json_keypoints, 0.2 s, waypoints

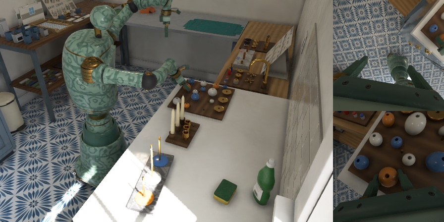R 613 -17 30, 57 15 -81, 25 -97 0, 49. L 482 306 279, 0 0 -100, 0 -100 0, 110. Base. Camera 456 -1551 945, 1 81 -59, 100 -1 1
{"right": {"points": [545.7, -34.7, 127.1, 604.7, 16.7, 29.9, 622.2, -49.9, 29.7]}, "left": {"points": [481.7, 306.5, 398.9, 482.2, 241.4, 279.0, 481.9, 371.4, 278.9]}, "base": [0.0, 0.0, 0.000]}

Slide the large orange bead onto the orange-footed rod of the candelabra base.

{"right": {"points": [545.7, -35.1, 142.9, 605.1, 15.1, 45.7, 622.0, -49.1, 45.6]}, "left": {"points": [481.6, 306.5, 399.0, 482.1, 241.4, 279.0, 481.8, 371.4, 279.0]}}
